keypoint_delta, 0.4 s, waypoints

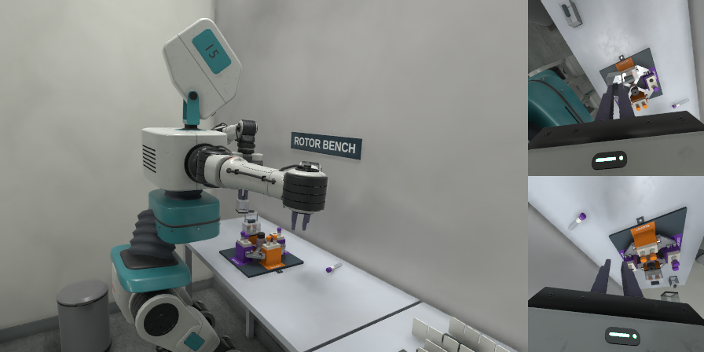R 132 376 1110, -2 83 56, -100 -3 1, 25. L -72 312 1250, -4 100 -8, 96 6 27, 11. Base. Camera 1232, 1 18 98, 100 -3 0

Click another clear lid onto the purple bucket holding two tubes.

R531572492582484466596489515 L520535427488500496502498486 B500500500
